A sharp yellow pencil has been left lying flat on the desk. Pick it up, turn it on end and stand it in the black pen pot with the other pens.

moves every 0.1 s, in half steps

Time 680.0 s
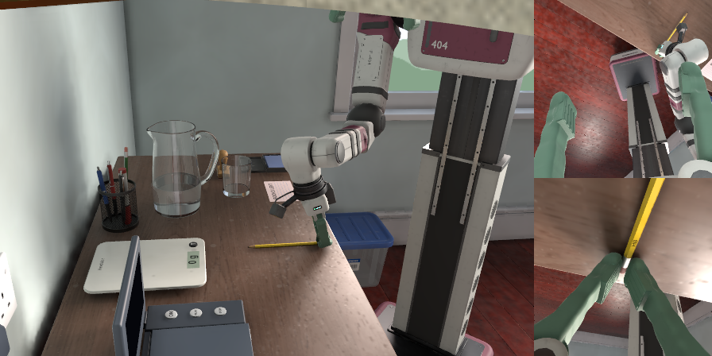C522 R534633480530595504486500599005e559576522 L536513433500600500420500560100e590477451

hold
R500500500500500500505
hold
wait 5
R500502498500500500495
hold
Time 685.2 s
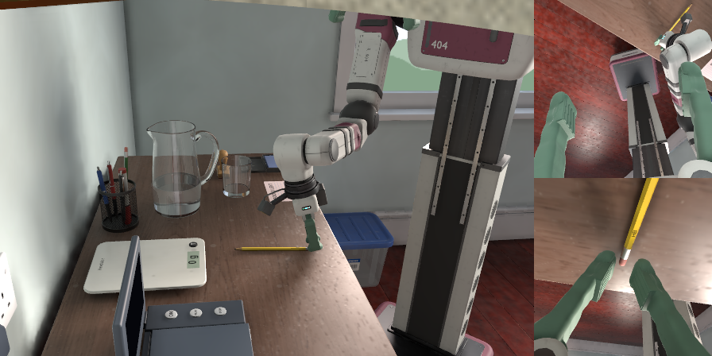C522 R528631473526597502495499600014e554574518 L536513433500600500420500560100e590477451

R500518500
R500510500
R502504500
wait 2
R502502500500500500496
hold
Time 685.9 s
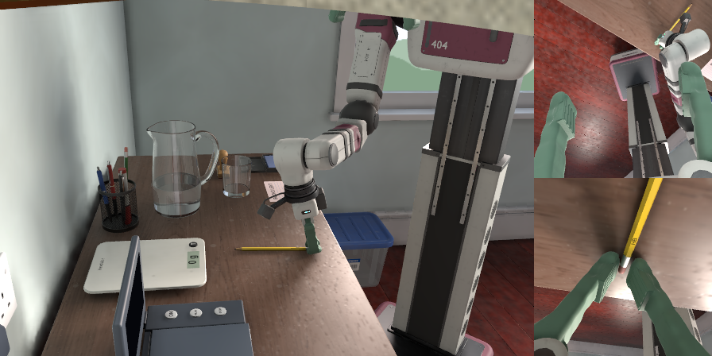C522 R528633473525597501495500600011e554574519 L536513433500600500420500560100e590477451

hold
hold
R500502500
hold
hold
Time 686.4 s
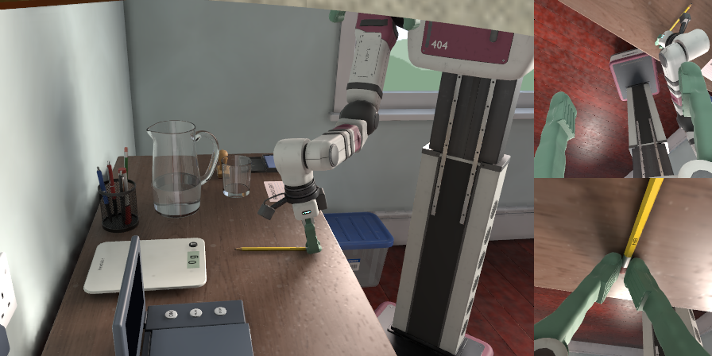C522 R528633473525597501495500600006e554574518 L536513433500600500420500560100e590477451

R500502500500500500496
hold
hold
R500502502500500500510
R500502502500500500505
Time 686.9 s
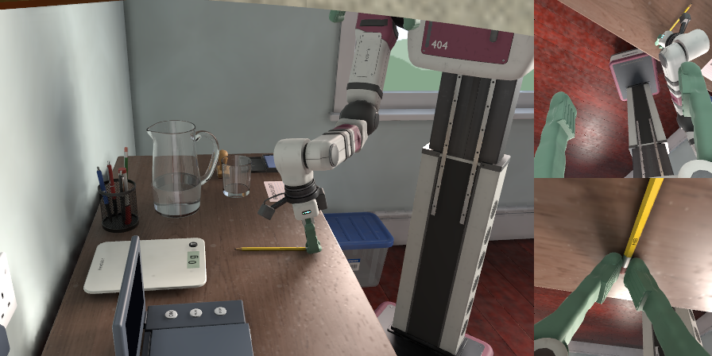C522 R528633473525597501495500600005e554574518 L536513433500600500420500560100e590477451

hold
hold
hold
hold
hold
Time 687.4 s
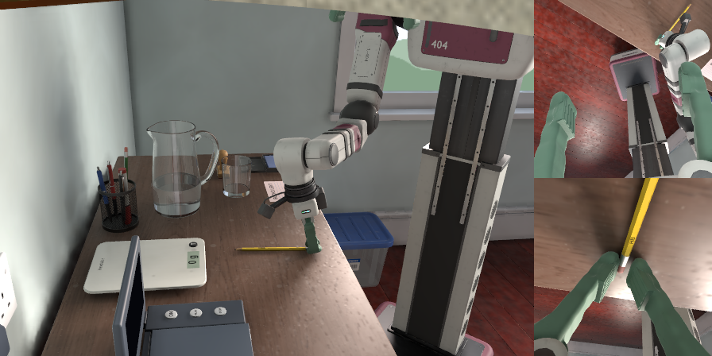C522 R528633474525597502495500600011e554574519 L536513433500600500420500560100e590477451

R500502496500500500496
hold
hold
R500502500
hold
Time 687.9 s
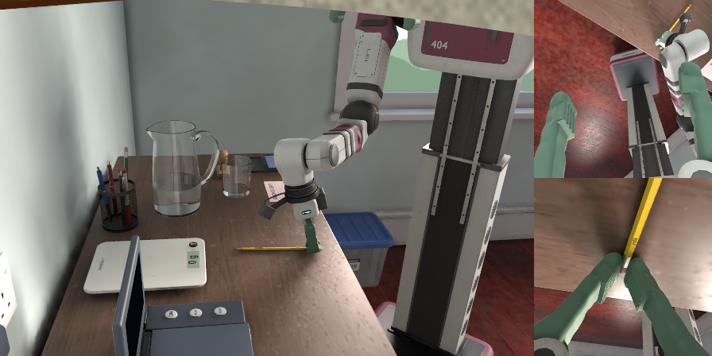C522 R528633473525597501495500600006e554574519 L536513433500600500420500560100e590477451

R500502500500500500496
hold
hold
R500502500500500498510
hold
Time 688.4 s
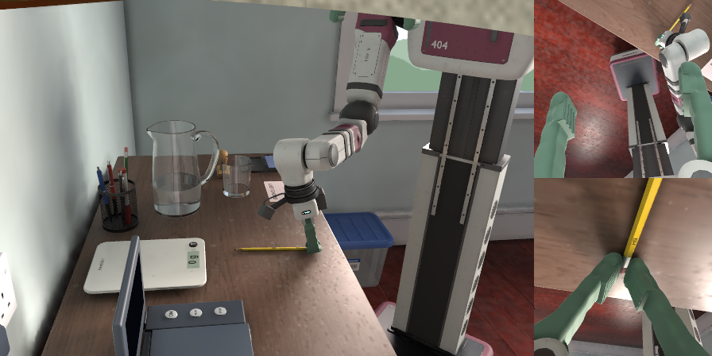C522 R528633473526597501495500600005e554574518 L536513433500600500420500560100e590477451

hold
hold
hold
R501504494500500500493
hold
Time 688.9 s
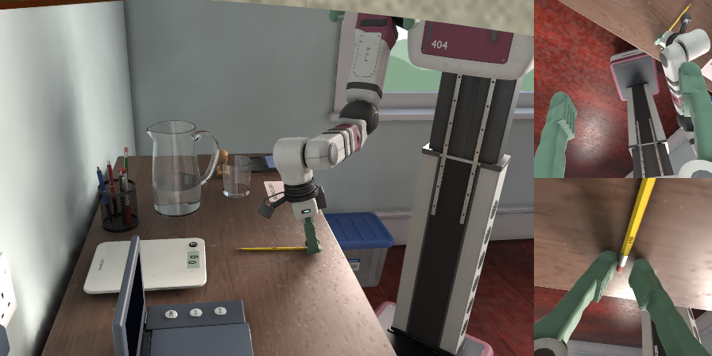C522 R528633474526597502495499600015e553574519 L536513433500600500420500560100e590477451

hold
hold
hold
hold
R500502502500500500510
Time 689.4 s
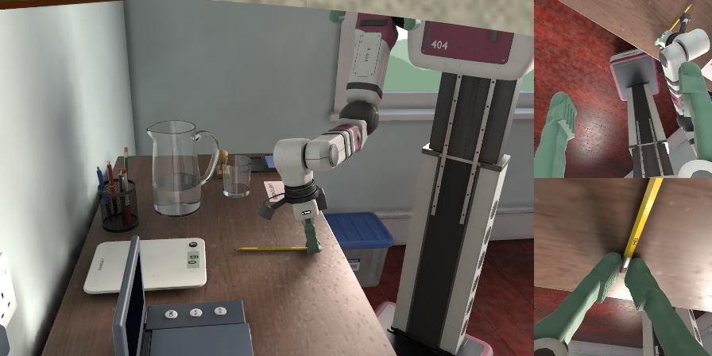C522 R528633473526597501495500600007e553573518 L536513433500600500420500560100e591477451

hold
hold
hold
hold
hold
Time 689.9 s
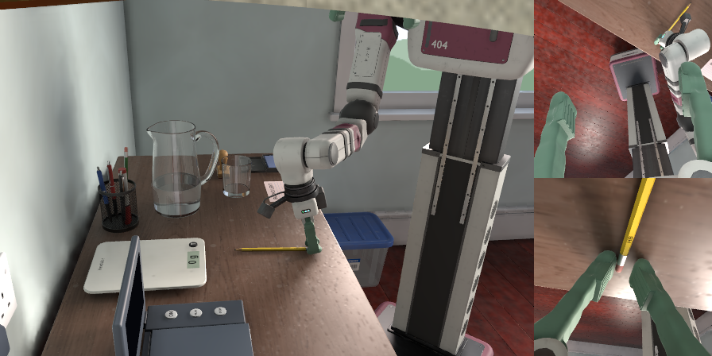C522 R528633474525597501495500600016e554574519 L536513433500600500420500560100e590477451

hold
R500504496500500500492
hold
hold
hold
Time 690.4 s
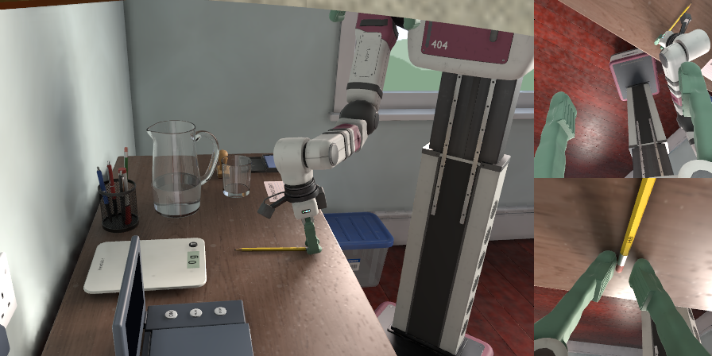C522 R528633474525597502495500600016e554574519 L536513433500600500420500560100e590477451

hold
hold
R500502500
hold
hold
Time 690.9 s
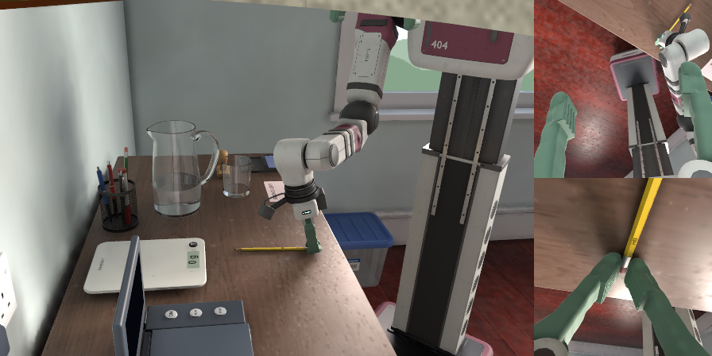C522 R528633473525597501495500600006e554574518 L536513433500600500420500560100e590477451

hold
hold
R500502500500500500497
hold
hold
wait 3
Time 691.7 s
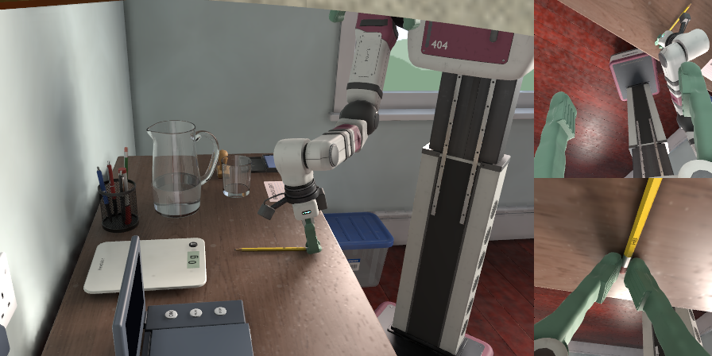C522 R528633473525597501495500600006e554574518 L536513433500600500420500560100e590477451

hold
R500502502
hold
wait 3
R500502502500500500505
hold
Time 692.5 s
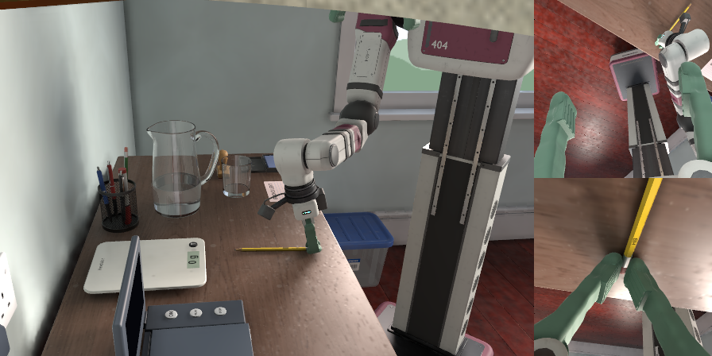C522 R528633473525597501495500600005e554574518 L536513433500600500420500560100e590477451

hold
hold
hold
R500502504502500500497
hold
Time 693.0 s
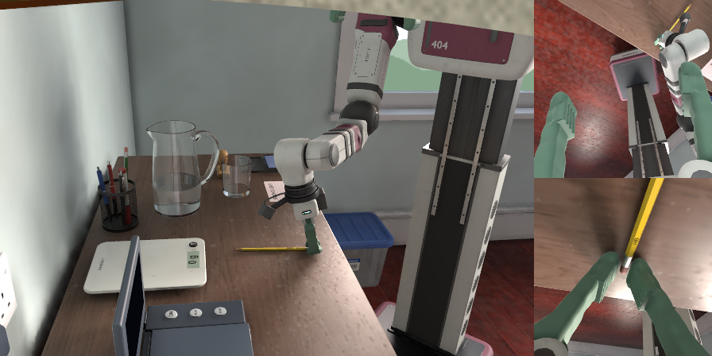C522 R528633473525597502495500600011e554573518 L536513433500600500420500560100e590477451

hold
hold
hold
R500502502
hold
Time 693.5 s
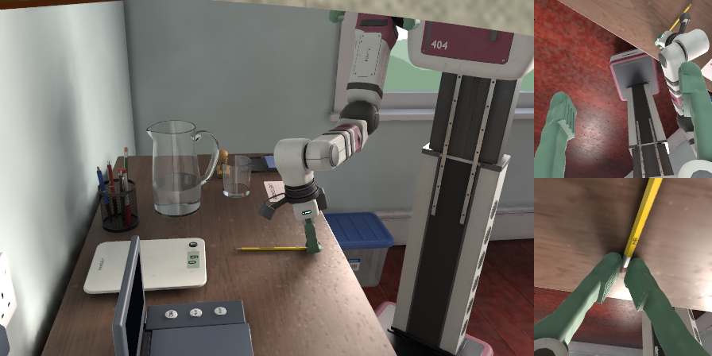C522 R528633473525597502495500600006e554573518 L536513433500600500420500560100e590477451

hold
R498490498498502500500
R495478493496504500500
R488466482490510503500
R477460471483516506500
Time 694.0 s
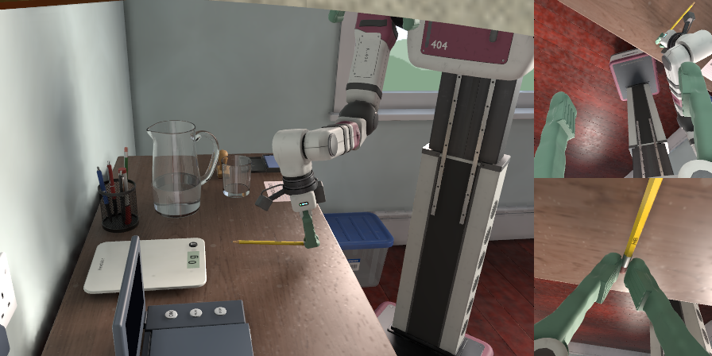C522 R526627470524597495500506600006e554574519 L536513433500600500420500560100e590477451

R468460466479520508500
R462462461473522509500
R457466459471522509500
R455468458471520507500
R452468460469520506500
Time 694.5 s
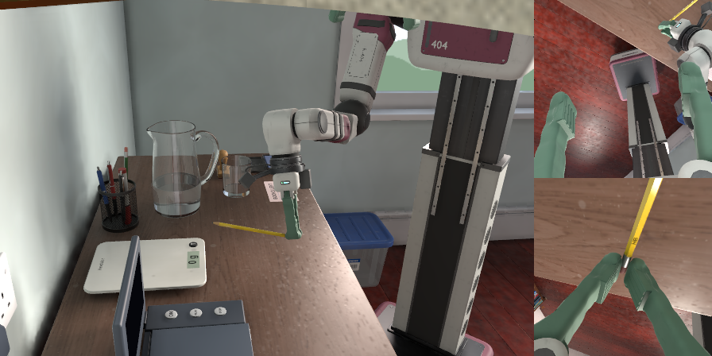C522 R514618459513593466519531593006e549574522 L536513433500600500420500560100e590477451

R452470462469520504500
R450468464469520504500
R448466464467518506500
R448466466465518504500
R445466467465518504500
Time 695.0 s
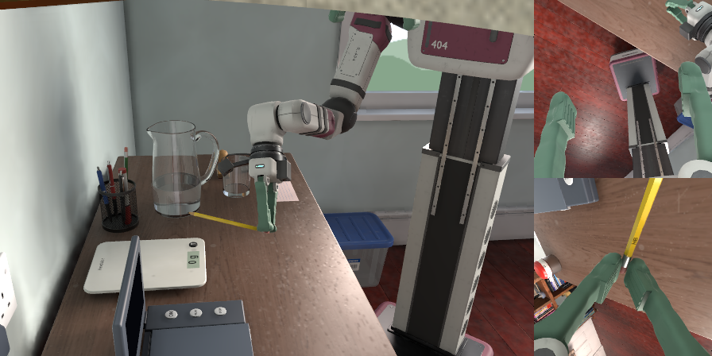C522 R500608449501579438533558575006e543574527 L536513433500600500420500560100e590477451

R443464471467516504500
R443462475467516504500
R442460477465516504500
R442460481465516504500
R441458485467516504500
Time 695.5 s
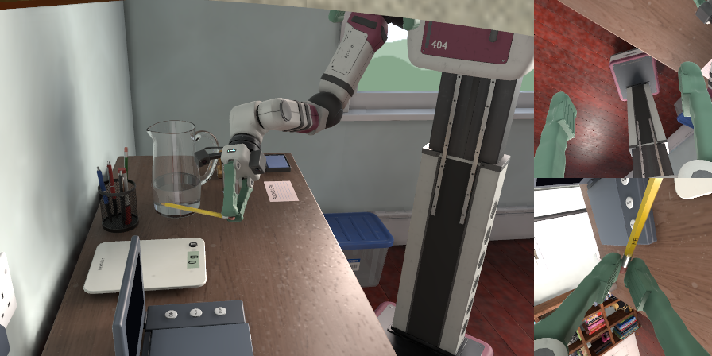C522 R484598443488556418540579547006e535572531 L536513433500600500420500560100e590477451

R441456487467518504500
R441454491468518502500
R440454495468518502500
R437454501467518504500
R439452503467520504500
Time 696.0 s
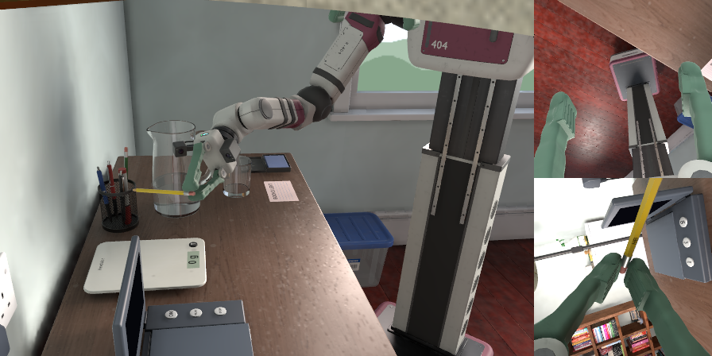C522 R467585441472527408543589513006e528570534 L536513433500600500420500560100e590477451

R441450507469520504500
R441450509469522504500
R442452513470522502500
R444452518470522502500
R443452520471524503500
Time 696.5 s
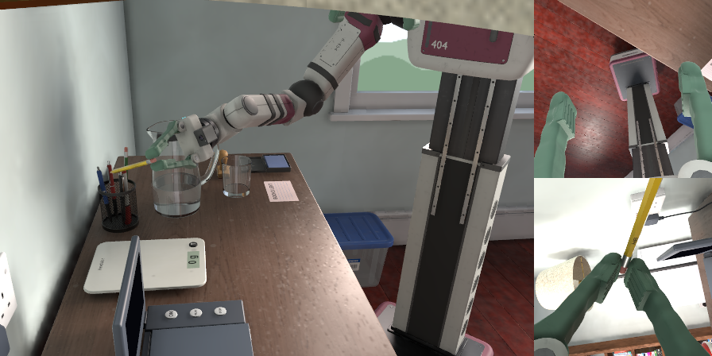C522 R450571444453500412540589478006e524566534 L536513433500600500420500560100e590477451

R445454522471524503500
R449456524471524503500
R451458526472524501500
R454460529474524499500
R456460531474526501500
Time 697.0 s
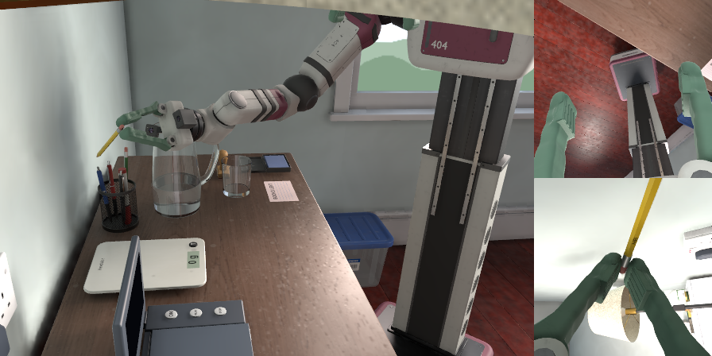C522 R436559452434478428531579448006e520563532 L536513433500600500420500560100e590477451

R458460531472526501500
R462464532472526499500
R466466532474526497500
R468468534474526495500
R470470535474526495500
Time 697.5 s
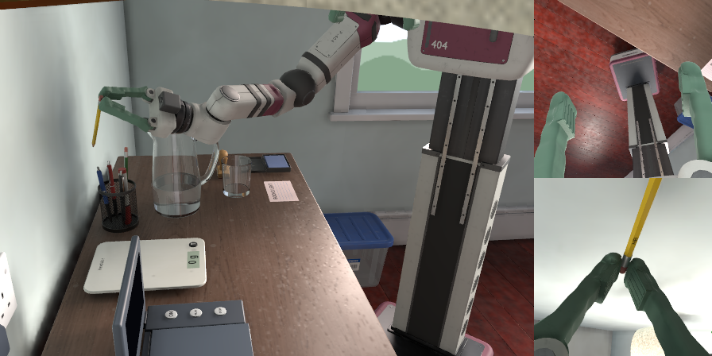C522 R426549461418465454517562423006e518559528 L536513433500600500420500560100e590477451

R472472535474526495500
R476472535472526495500
R480474534473526493500
R482476534475526491500
R484476534475526493500
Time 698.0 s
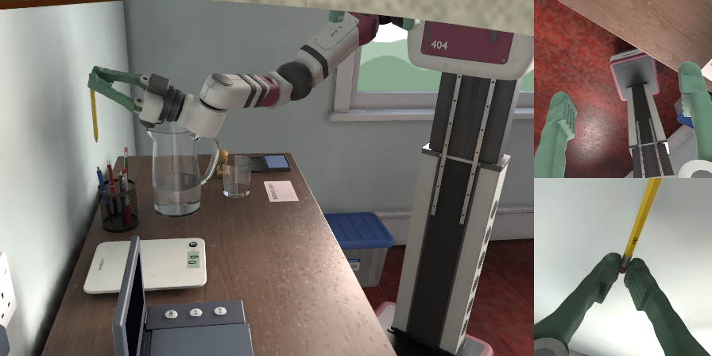C522 R420542471408463485499540408006e515554523 L536513433500600500420500560100e590477451

R486476537475524493500
R488476537475524491500
R487476539475526491500
R489476541475526491500
R491478539479522493500
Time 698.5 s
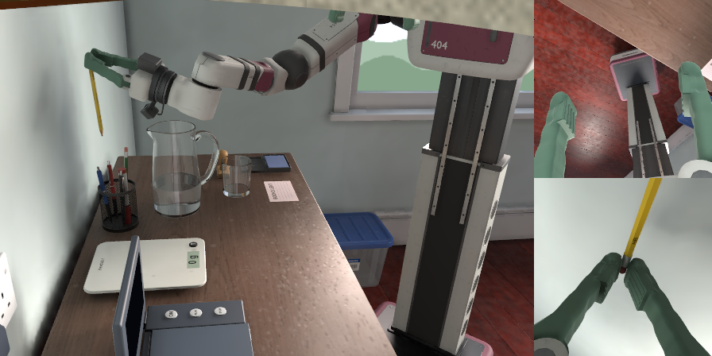C522 R416536481406470515479518404006e512547518 L536513433500600500420500560100e590477451

R492480535483518494500
R495486526488514497500
R496492516494508497500
R499494506496504500500
hold
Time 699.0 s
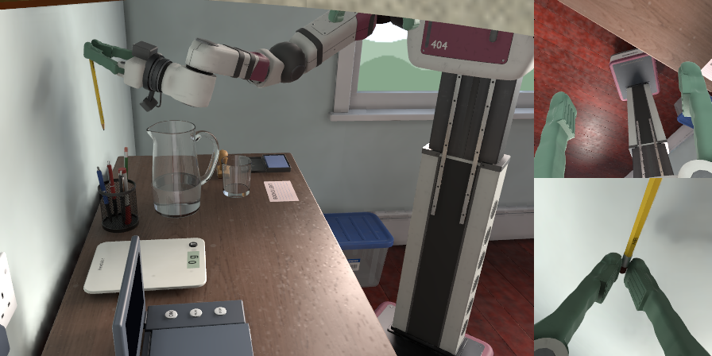C522 R415533486407475526471511405006e510542517 L536513433500600500420500560100e590477451

R500500500
hold
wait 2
R502504500 L500504500
R502514500e500516502 L500514500e500516500
R500526500e500528502 L502526500e500526500
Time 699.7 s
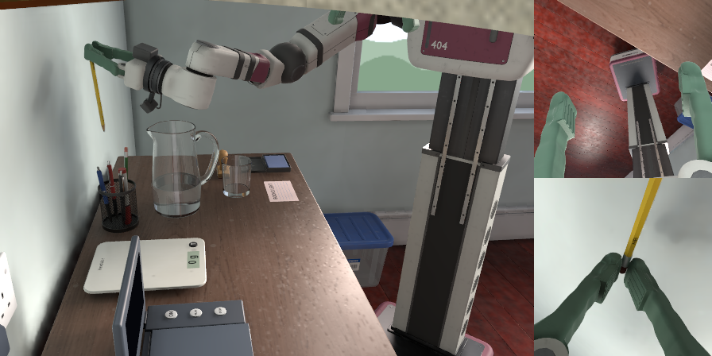C522 R415535486407474526471511405006e510544517 L536515433500600500420500560100e590478451

R498534500e498536502 L502534500e500534500
R498540500e500540500 L500540500e500542498
R500548500e500544500 L500548500e498552496
R502554498e502544496 L502556500e495570487
R502552498e502544498 L502554500e497566490
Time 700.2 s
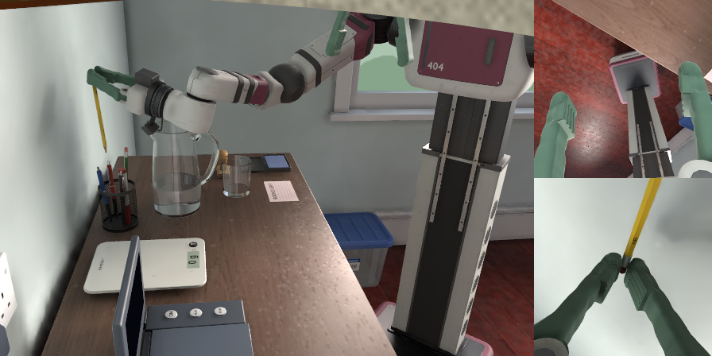C522 R415547487407474526471511405006e510555516 L536527433500600500420500560100e590492450

R500544498e500544500 L502544500e500546498
R500544500e500544500 L502544502e500546498
R500542502e500544502 L502544502e500546498
R500542500e500544502 L502542502e500544500
R500542500e500544502 L502542500e500540500
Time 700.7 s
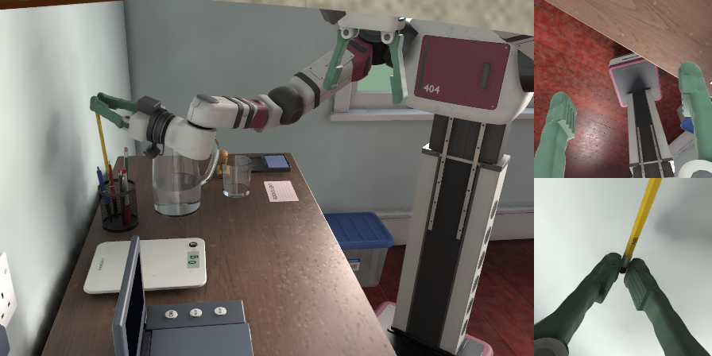C522 R415560486407474526471511405006e510568516 L536540433500600500420500560100e590505450

R500542500e500544502 L502544500e500542500
R500542500e500544502 L502544500e500540500
R502544500e500544500 L502544500e500546498
R502544500e500544502 L502544500e500544500
R500544500e500544502 L502544500e500544498
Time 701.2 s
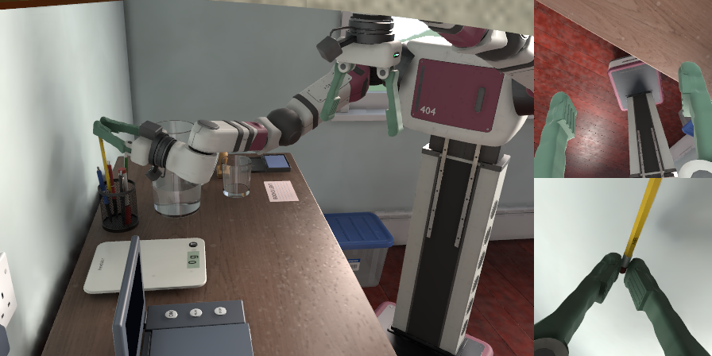C522 R415572486407474526471511405006e510580516 L536553433500600500420500560100e590518450

R500544500e500544502 L502544500e500544500
R500542500e500544502 L502542500e500540502
R500544500e500544500 L502544500e500544500
R500542500e500544500 L502544502e500544500
R500540500e500544502 L502542502e500536504
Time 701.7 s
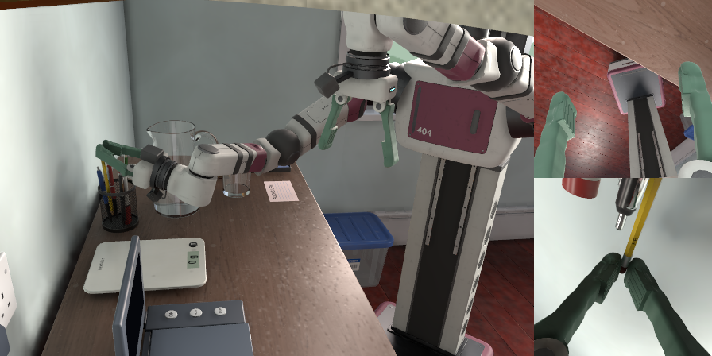C522 R415585486407474526471511405006e510592516 L536565433500600500420500560100e590530450

R500534500e498544504 L500536500e503524508
R502526500e498538504 L500526500e503518508
R502516502e500522504 L502514502e502512504
hold
hold
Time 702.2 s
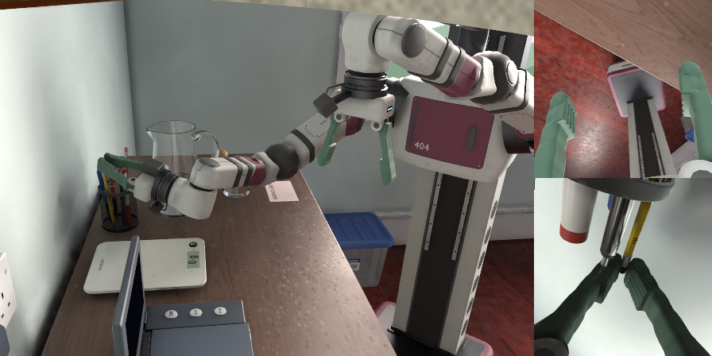C522 R415591486407474526471511405006e510600517 L536571433500600500420500560100e590534451

hold
hold
R500502498500500500516
hold
hold
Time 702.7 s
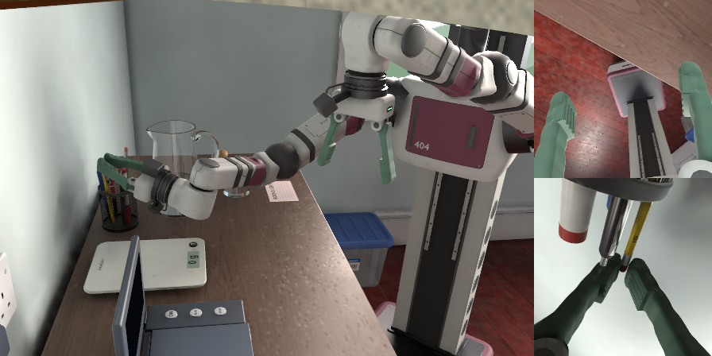C522 R415591486407474526471511405010e510600516 L536571433500600500420500560100e590534451

hold
hold
hold
R502498500
R506490499
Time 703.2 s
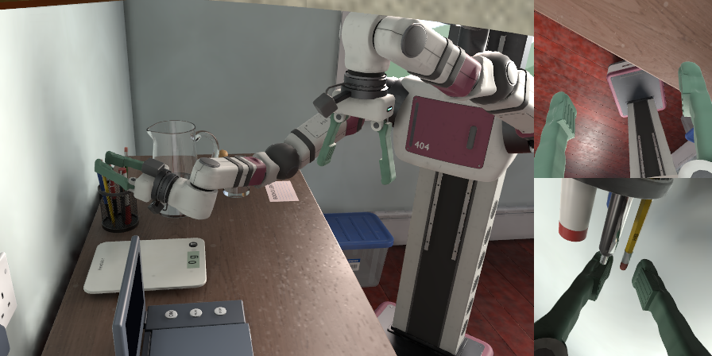C522 R415590486407474526471511405022e510600517 L536571433500600500420500560100e590534451

R514476498500500500540
R523454497500500500540
R527432493500500500540
R527420493500500500540
R525418493500500500540
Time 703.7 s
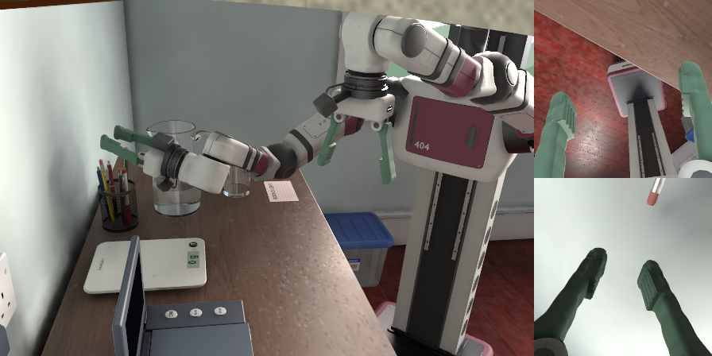C522 R422574485407475526471511405037e509601520 L536571433500600500420500560100e590535451

R519424494502500500540
R515436496502500500540
R510454497500500502540
R506472501500500502540
R502486500
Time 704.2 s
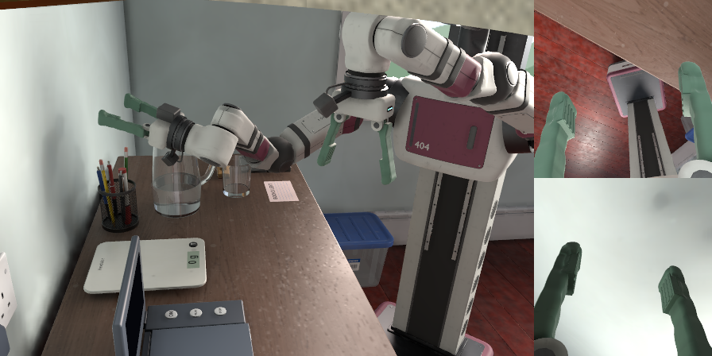C522 R425561484407474525471511405082e507597520 L536571433500600500420500560100e590535451

hold
hold
hold
hold
hold
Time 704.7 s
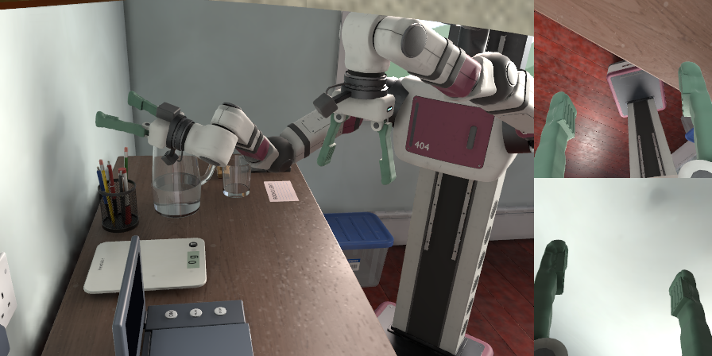C522 R425561484407474525471511405100e507597519 L536571433500600500420500560100e590535451

hold
hold
hold
hold
hold
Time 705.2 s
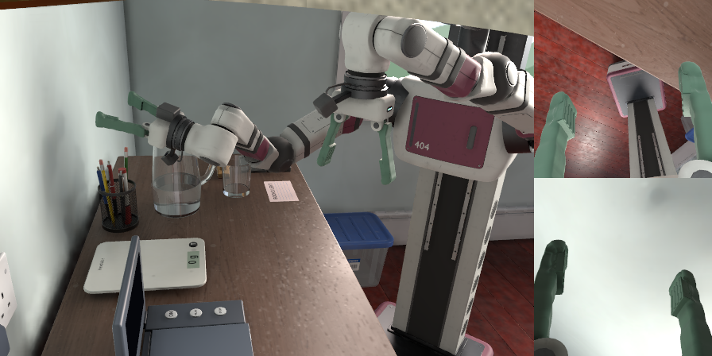C522 R425561484407474525471511405100e507597519 L536571433500600500420500560100e590535451

done
